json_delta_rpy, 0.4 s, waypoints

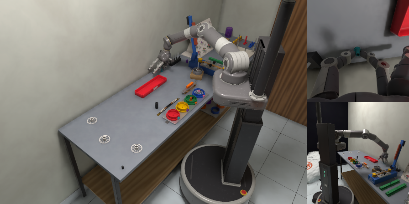R 565 -572 833, 20 -4 -98, 62 77 10, 12, tips 0 -19 176, 30 125 157, 0 16 178, -30 125 157. Base. Camera 299 1282 1949, 14 -77 -62, -98 -18 0

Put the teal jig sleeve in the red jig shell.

{"arm": {"position": {"x": -2.1, "y": 6.7, "z": 27.5}, "grip": 0.00, "thumb": {"thumb_x": 0.0, "thumb_y": 7.2, "thumb_z": -2.8}, "index": {"index_x": 0.0, "index_y": -9.1, "index_z": 7.0}, "middle": {"middle_x": 0.0, "middle_y": -13.1, "middle_z": -5.9}, "ring": {"ring_x": 0.0, "ring_y": -8.2, "ring_z": 7.1}}, "base": {"forward": -0.2, "left": 0.0, "turn_left": 0.0}}
